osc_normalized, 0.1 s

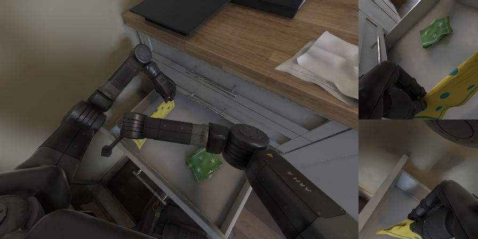R 365 304 624, 0 0 -100, 45 89 0, 0, tips 13 37 125, 24 46 124, 4 48 126, -12 47 122, -27 49 110. L 565 206 624, 4 -2 -100, 44 90 0, 0, tips 15 -39 125, 24 -49 125, 4 -49 126, -12 -47 122, -28 -49 109. Base. Head 14 46. Camera 212 22 1152, 44 17 -88, 23 -97 -7

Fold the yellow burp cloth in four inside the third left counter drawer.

[0.007, 0.013, -0.004, 0.001, -0.006, -0.014, 1.00, 0.000, 0.000, 0.000, 0.000, 0.000, 0.000, 0.000, 0.000, 0.000, 0.000, 0.000, 0.000, 0.000, 0.000, 0.000, 0.007, 0.012, -0.004, -0.006, -0.007, 0.000, 1.00, 0.000, 0.000, 0.000, 0.000, 0.000, 0.000, 0.000, 0.000, 0.000, 0.000, 0.000, 0.000, 0.000, 0.000, 0.000, 0.000, 0.000, 0.000, 0.000, 0.000]
